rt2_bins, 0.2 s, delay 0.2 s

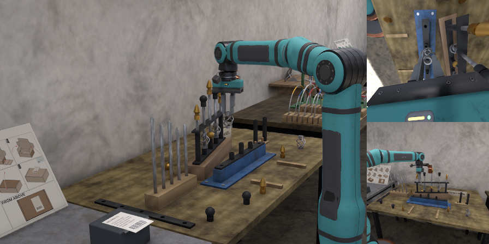R 602 -171 1026, 0 1 -100, 93 36 1, 21. Base. Camera -493 1232 1410, 67 -70 -23, -73 -68 -3

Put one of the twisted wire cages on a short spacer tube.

0 127 127 109 128 128 128 254 128 128 128
